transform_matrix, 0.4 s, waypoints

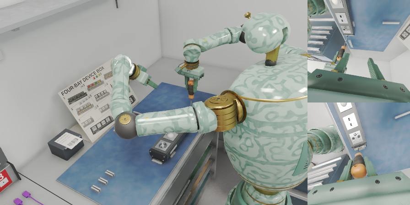R 450 60 212, 1 0 -100, 95 32 1, 33. L 512 254 285, 12 -67 -73, 98 17 0, 55. Base. Camera -416 778 904, 72 -41 -56, -54 -84 -8
right matrix: -0.319 0.948 0.012 0.450 0.948 0.319 0.004 0.060 0.000 0.012 -1.000 0.212; gripper: 0.033
left matrix: -0.130 0.985 0.115 0.512 0.723 0.174 -0.668 0.254 -0.678 -0.003 -0.735 0.285; gripper: 0.055
base: 0.000 0.000 0.000

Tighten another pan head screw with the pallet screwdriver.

right matrix: 0.565 0.825 0.003 0.450 0.825 -0.565 0.002 0.060 0.004 0.001 -1.000 0.211; gripper: 0.000
left matrix: -0.137 0.984 0.112 0.512 0.728 0.177 -0.663 0.255 -0.672 -0.010 -0.740 0.284
